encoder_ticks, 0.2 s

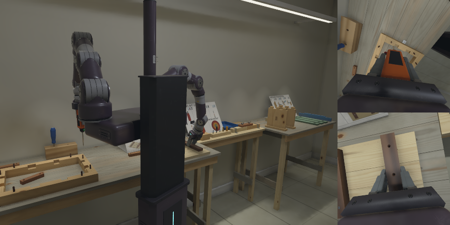R joints 92 65 33 68 74 28 32, 149 -614 870, 45 -11 -88, -26 -97 -1, 37. L joints -20 43 -1 103 1 34 109, 460 37 1095, 1 -1 -100, -100 0 -1, 46. Torso joints 887. Base. Camera -759 676 1414, 64 -74 -20, -75 -66 2
3094,2785,2423,2817,2894,2371,2415,37,1818,2536,2037,3222,2063,2437,3293,46,887,0,0,2048

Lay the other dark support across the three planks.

3101,2826,2381,2794,2848,2379,2460,0,1818,2535,2037,3223,2063,2438,3293,36,887,0,0,2048
